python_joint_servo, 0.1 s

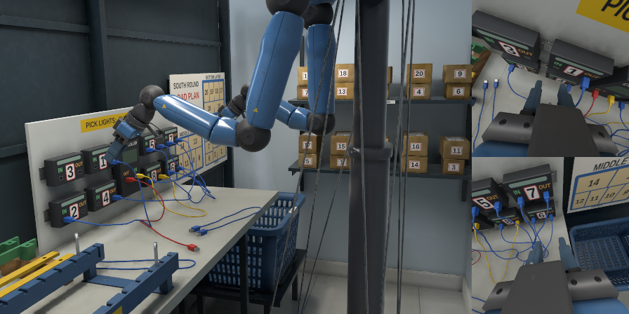R joints 18 -9 124 13 -72 -17, 504 -303 249, 71 0 -71, -1 -100 0, 34. L joints 0 10 105 -6 -76 8, 621 235 246, 62 9 -78, 15 -99 0, 34. Torso joints 826. Base. Camera -189 1410 495, 33 -93 -19, -94 -33 -3
right.servo_j([0.316, -0.163, 2.169, 0.230, -1.256, -0.295])
right.gripper.move(0.034)
left.servo_j([-0.004, 0.175, 1.830, -0.100, -1.333, 0.146])
left.gripper.move(0.034)
torso.move(0.826)
base.move(0.000, 0.000, 0.000)

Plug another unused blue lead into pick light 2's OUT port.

right.servo_j([0.317, -0.164, 2.170, 0.231, -1.256, -0.296])
left.servo_j([0.058, 0.137, 1.783, -0.125, -1.251, 0.188])
